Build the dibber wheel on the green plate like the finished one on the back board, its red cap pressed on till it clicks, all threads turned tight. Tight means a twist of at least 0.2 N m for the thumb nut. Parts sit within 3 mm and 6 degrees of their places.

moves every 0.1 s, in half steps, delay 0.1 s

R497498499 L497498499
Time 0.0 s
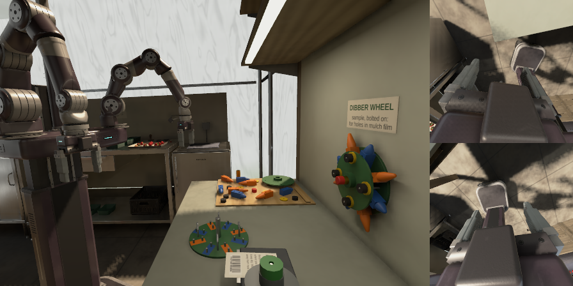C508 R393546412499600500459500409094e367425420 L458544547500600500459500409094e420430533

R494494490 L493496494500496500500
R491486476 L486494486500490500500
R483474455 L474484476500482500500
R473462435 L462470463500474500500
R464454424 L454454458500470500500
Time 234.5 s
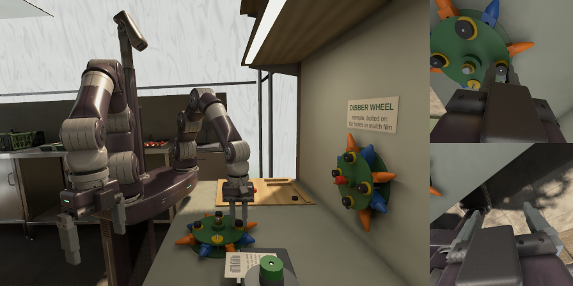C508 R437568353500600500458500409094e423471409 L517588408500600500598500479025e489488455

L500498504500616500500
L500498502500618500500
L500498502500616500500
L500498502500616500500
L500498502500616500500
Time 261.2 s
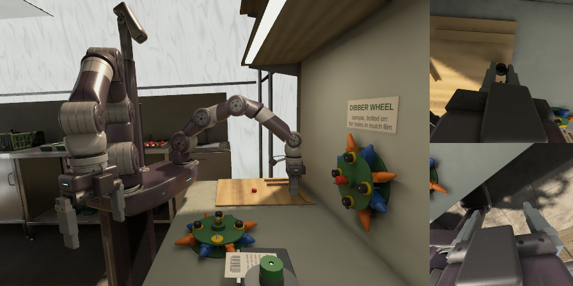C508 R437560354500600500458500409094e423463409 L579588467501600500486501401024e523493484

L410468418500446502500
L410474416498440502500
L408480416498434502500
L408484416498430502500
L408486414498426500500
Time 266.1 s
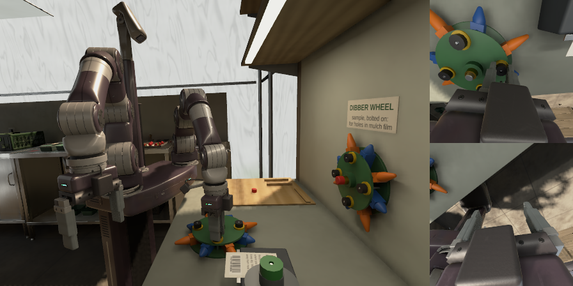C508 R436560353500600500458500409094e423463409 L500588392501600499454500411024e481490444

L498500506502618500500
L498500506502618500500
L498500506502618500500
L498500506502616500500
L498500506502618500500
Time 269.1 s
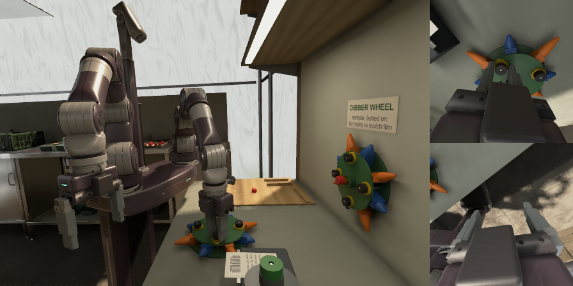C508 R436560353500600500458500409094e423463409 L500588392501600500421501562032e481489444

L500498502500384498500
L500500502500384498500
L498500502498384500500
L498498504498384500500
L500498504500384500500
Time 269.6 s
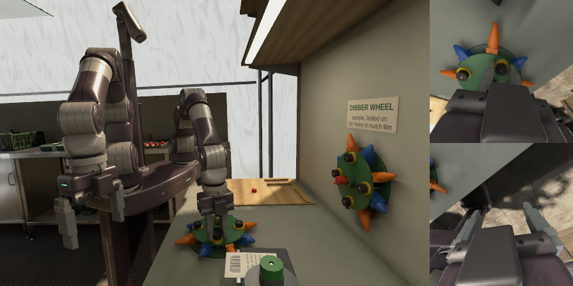C508 R436560353500600500458500409094e423463409 L499588392501600500410501457032e481489444

L500498502500384500500
L500498502498384500500
L500498502498386500500
L500498502500384500500
L498498502500384500500
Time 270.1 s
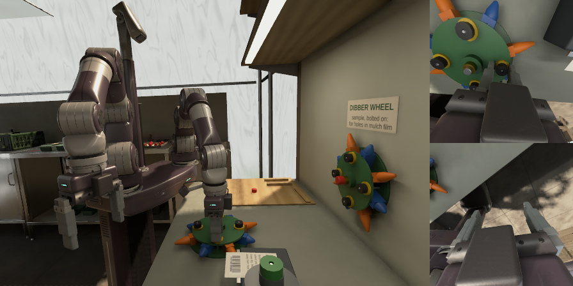C508 R436560353500600500458500409094e423463409 L500588392501600500488500401032e481489444

L498498502500384498500
L500498502500384498500
L500498502498386500500
L500498502498396500500
L498498502500410500468
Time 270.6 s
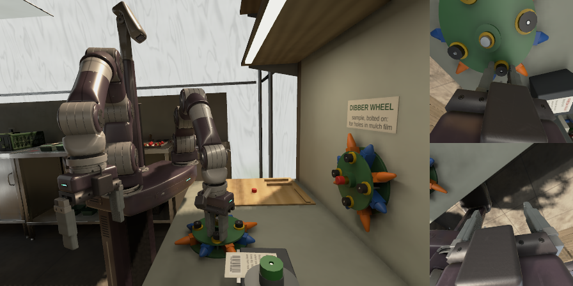C508 R436560353500600500458500409094e423463409 L500588392500600500589500454032e481489444

L498500502500446500500
L498500502500482498500
hold
L500500502500508500500
L500500502500550500500
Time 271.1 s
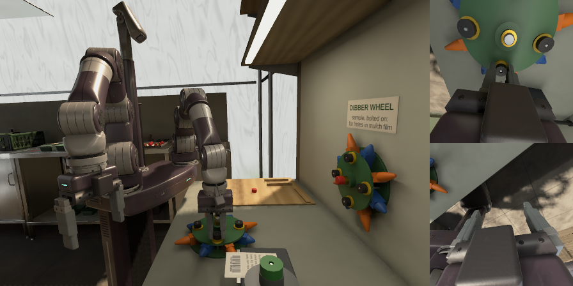C508 R437560353500600500458500409094e423463409 L500588392501600500600499496024e481489444

L498500502500594500500
L498500502500612502500
L498500502500616502500
L498498502500616500500
L498498502500616500500
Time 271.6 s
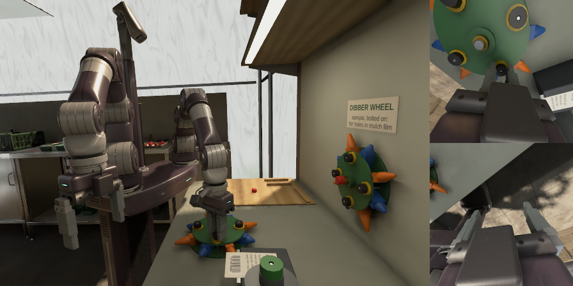C508 R437560353500600500458500409094e423463409 L500588392501600500565499424024e481489444

L496498504502618502500
L496498504502618502500
L496498504502616500500
L496498506502616500500
L496498506502616500500
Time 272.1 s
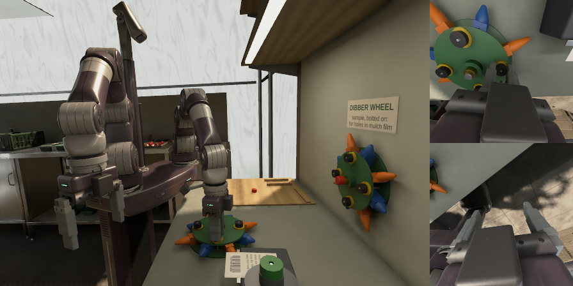C508 R437560353500600500458500409094e423463409 L500588392501600500471500404024e481489444

L498498506502616502500
L498498506502616502500
L498498506502616500500
L498498506502616500500
L498498506502618500500
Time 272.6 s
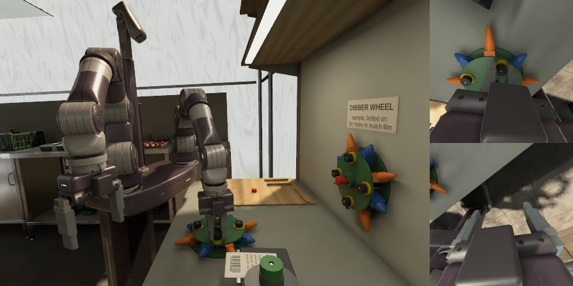C508 R436560353500600500458500409094e423463409 L500588391501600500400501494024e481489444

L500498506502616500500
L500498506502616500500
L500498506500616500500
L500498506500616500500
L500498506502616500500
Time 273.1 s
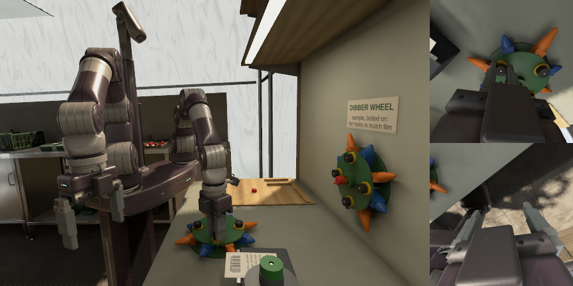C508 R436560353500600500458500409094e423463409 L499588392501600499451501587024e481489444

L500498506502618500500
L502498504500616500500
L502498504500614500500
L500498504500604500500
L500498504500588500500
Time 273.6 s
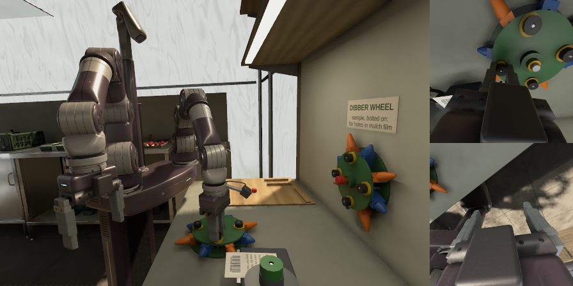C508 R436560353500600500458500409094e423463409 L499588392500600500546500589024e481490444

L500498504500552500500
L500498504500518500500
hold
hold
L500498502500450500510
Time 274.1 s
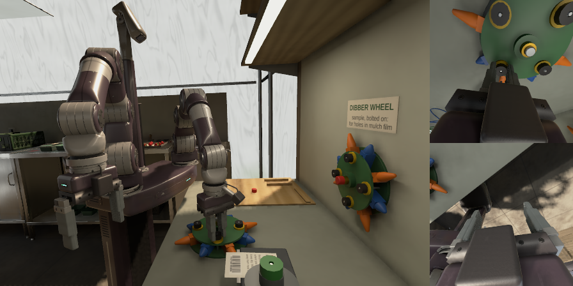C508 R436560353500600500458500409094e423463409 L499588392500600500585500552024e481489444

L500498502500400500508
L500498502500384500500
L500498502500382500500
L500498502500384498500
L500498502500384498500
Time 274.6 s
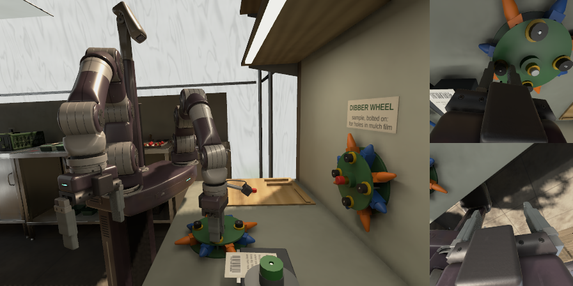C508 R437560353500600500458500409094e423463409 L500588392500600500531500595032e481490444

L498498502500384500500
L500498502500384500500
L500498502500384500500
L500498502498384500500
L500498502500384498500
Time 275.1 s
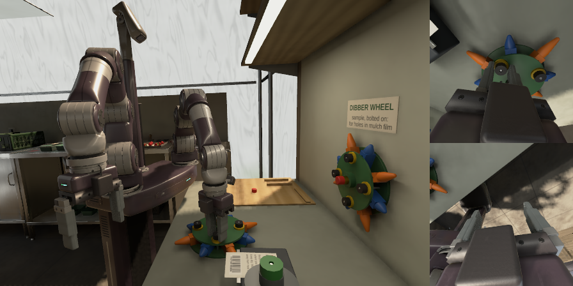C508 R436560353500600500458500409094e423463409 L500588392501600500421500561032e481490444

L498498504500384500500
L498498502498384500500
L500498502500384500500
L500498502500384500500
L500498502500384500500
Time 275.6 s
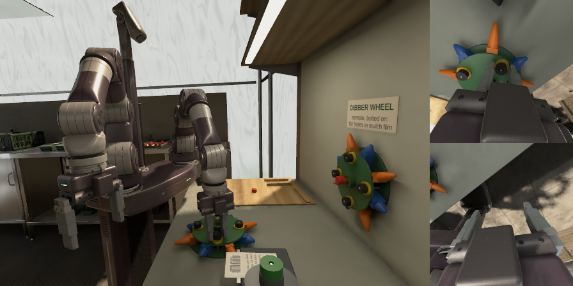C508 R436560353500600500458500409094e423463409 L500588392501600500410501456032e481490444

L498498502500384500500
L498500502498384498500
L500500502498384498500
L500498504500384500500
Re500502500 L500498502500384500500e502494496
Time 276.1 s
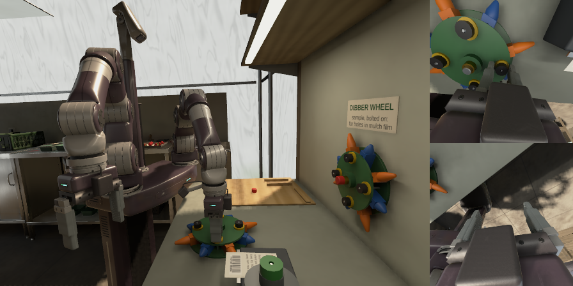C508 R436560353500600500458500409094e423463409 L500588392501600500500500400032e480490444

L500498502498384500500
L498498502498388500500
L498498502500400500468
L498498502500438500500
hold
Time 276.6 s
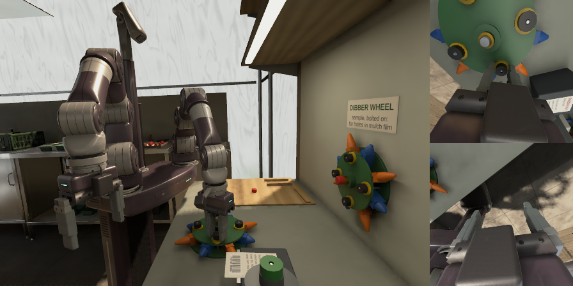C508 R436560353500600500458500409094e423463409 L500588392500600500587500451025e481489444

hold
L500498502500508500500
L500498502500550500500
L500498502500594500500
L498498502500612500500
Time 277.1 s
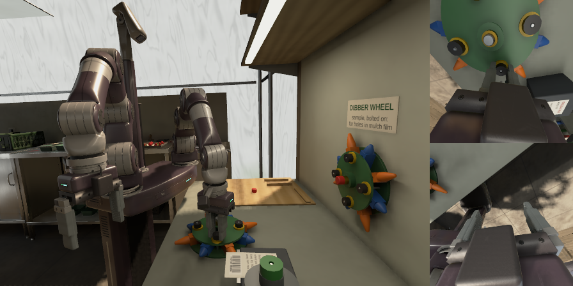C508 R436560353500600500458500409094e423463409 L500588392500600500583500445025e481489444

L498498504500616500500
L498498504500616500500
L498498504500616500500
L498498504500616500500
L498498504500616500500
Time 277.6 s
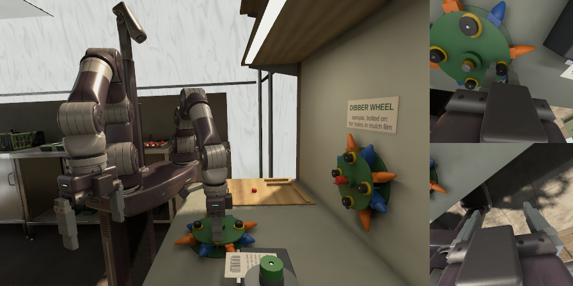C508 R437560353500600500458500409094e423463409 L500588392501600500489500401025e481489444

L498498506502618500500
L498498506502616500500
L498498506502614500500
L498498506502616500500
L500498506502618500500
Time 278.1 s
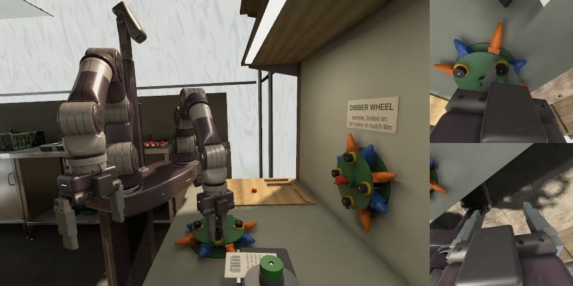C508 R437560353500600500458500409094e423463409 L500588392501600499406501465025e481489444

L500498506502616500500
L500498506502616500500
L500498506502616500500
L500498506500616500500
L502498506500616500500
